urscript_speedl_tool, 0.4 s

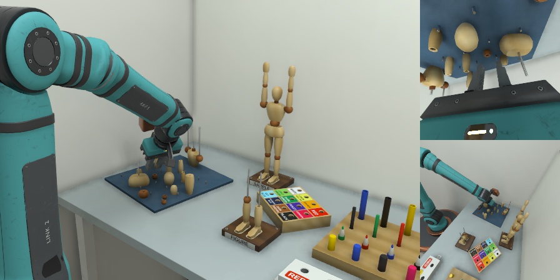R -164 520 1189, -32 82 47, -83 0 -56, 27. Camera 577, 1 34 94, 100 -2 0

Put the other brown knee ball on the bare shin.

speedl(in_tool([0.002, -0.001, 0.005, 0.00, 0.00, 0.00]), a=5)
rq_move(193)
